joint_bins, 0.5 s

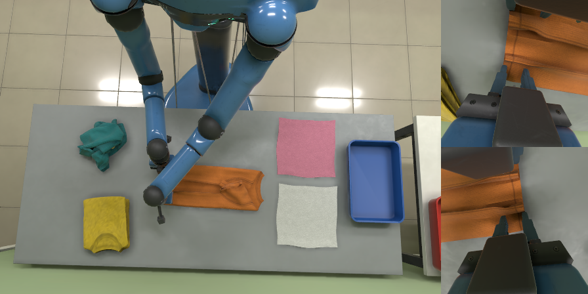R joints -21 4 106 -3 -97 11, 482 -69 22, 24 4 -97, 17 -99 0, 33. L joints -27 40 53 0 -92 -143, 595 -48 18, 0 1 -100, -17 99 1, 33. Torso joints 636. Base. Camera 577 180 1452, -17 -3 -99, -21 98 1

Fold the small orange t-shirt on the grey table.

128 128 125 128 131 128 72 128 129 125 128 131 128 73 128 128 128 128
